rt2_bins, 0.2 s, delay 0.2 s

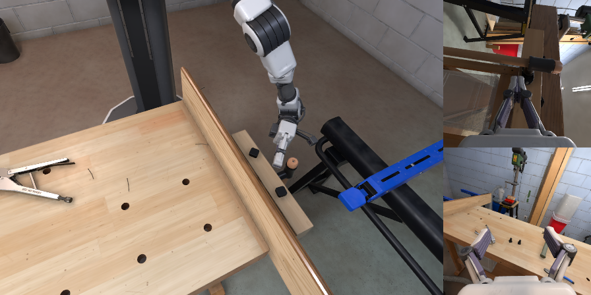R 603 -350 1150, 60 79 -7, 78 -57 25, 96. L 448 610 735, 99 -15 -8, 9 7 99, 0. Camera 905 483 1388, -59 -6 -80, -16 99 5

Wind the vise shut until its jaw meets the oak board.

0 128 128 128 128 128 128 0 135 133 118 121 139 131 253
